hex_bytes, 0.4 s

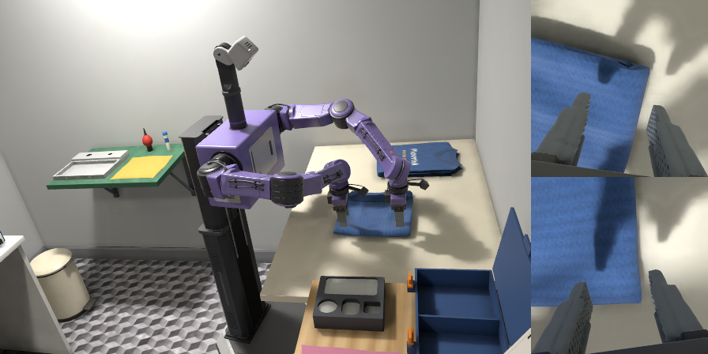R 124 992 1522, 4 99 11, -25 12 -96, 54. L 316 993 1474, 2 99 11, -25 12 -96, 54. Base. Camera 1068, -8 45 89, 99 17 0

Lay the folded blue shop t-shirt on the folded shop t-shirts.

7DB7FE8EC7F97EA81F6C77CB81D8DB80180281D6C4800800800
